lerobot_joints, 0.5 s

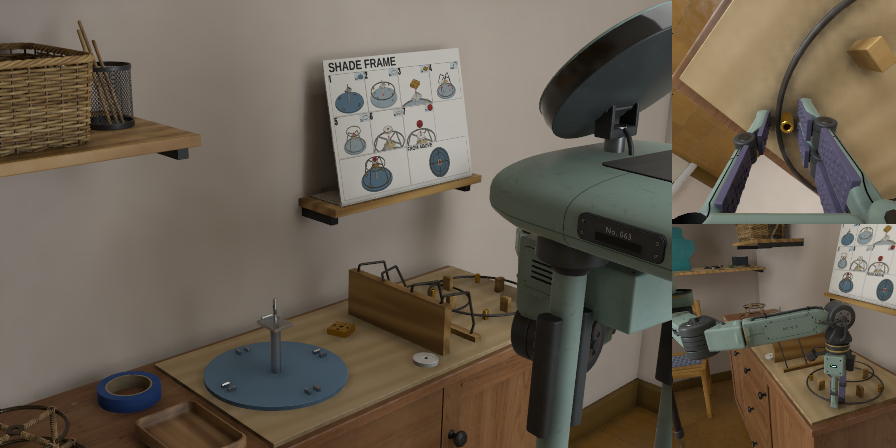R joints 79 93 -84 71 91 -97 30, 677 -429 30, 0 0 -100, 62 79 0, 28. Torso joints 589. Camera -608 977 761, 79 -53 -29, -56 -83 1
{"j1.pos": 79.1, "j2.pos": 93.3, "j3.pos": -83.8, "j4.pos": 71.2, "j5.pos": 91.0, "j6.pos": -97.0, "j7.pos": 30.4, "grip.pos": 23, "t1.pos": 588.9}

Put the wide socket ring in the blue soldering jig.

{"j1.pos": 79.1, "j2.pos": 93.3, "j3.pos": -83.8, "j4.pos": 71.3, "j5.pos": 91.0, "j6.pos": -97.1, "j7.pos": 30.4, "grip.pos": 0, "t1.pos": 588.9}
